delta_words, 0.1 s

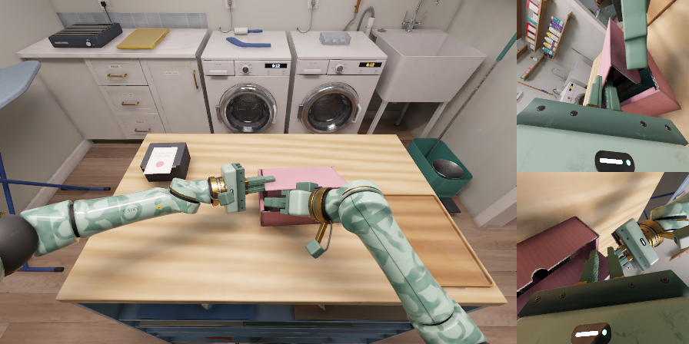R 35 441 310, -68 58 45, -73 -60 -33, 18. L 29 439 373, 93 15 32, 0 90 -43, 6. Base. Head 0 47. Camera 554, 0 73 68, 100 0 0

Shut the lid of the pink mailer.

R right 9 down 1 near 5 tipnear 1 close 1 L down 7 near 4 tipaway 3 open 1 B500500500
